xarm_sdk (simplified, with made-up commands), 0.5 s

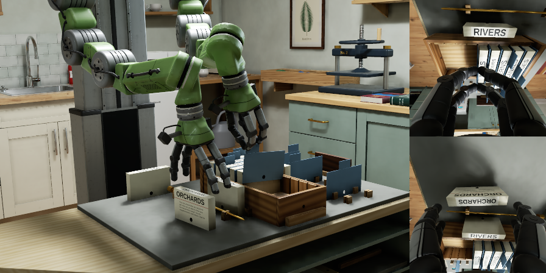R 602 -140 114, -1 14 -99, -100 -9 0, 126, tips 18 -74 147, 18 74 147, -18 74 146, -18 -74 146. L 607 13 182, -2 31 -95, -100 0 2, 0, tips 18 7 146, 18 -6 146, -18 -6 145, -18 5 145. Base. Camera 1606 -820 446, -81 56 -19, 57 82 -3
right.set_servo_cartesian([602.2, -140.2, 114.1, 180.0, 7.8, -84.6])
right.set_gripper_position(850)
right.move_thumb(18.4, -74.0, 146.9)
right.move_index(18.4, 73.6, 146.5)
right.move_middle(-18.4, 74.0, 146.3)
right.move_ring(-18.4, -74.0, 146.2)
left.set_servo_cartesian([607.0, 13.1, 182.0, 178.5, 18.1, -90.3])
left.set_gripper_position(0)
left.move_thumb(18.4, 6.8, 146.3)
left.move_index(18.4, -6.5, 145.7)
left.move_middle(-18.4, -6.0, 145.5)
left.move_ring(-18.4, 5.0, 145.1)
base.move(0.0, 0.0, 0.0)

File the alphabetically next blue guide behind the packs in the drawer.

right.set_servo_cartesian([602.4, -140.7, 113.8, 180.0, 7.9, -84.6])
right.move_thumb(18.4, -73.9, 146.9)
right.move_index(18.4, 73.4, 147.2)
right.move_middle(-18.4, 73.7, 146.4)
right.move_ring(-18.4, -73.7, 146.3)
left.set_servo_cartesian([606.3, 5.9, 175.8, 178.8, 21.1, -90.2])
left.set_gripper_position(3)
left.move_thumb(18.4, -1.7, 142.0)
left.move_index(18.4, 4.7, 140.8)
left.move_middle(-18.4, 5.3, 140.3)
left.move_ring(-18.4, -5.3, 140.2)
base.move(0.0, -0.1, 0.0)
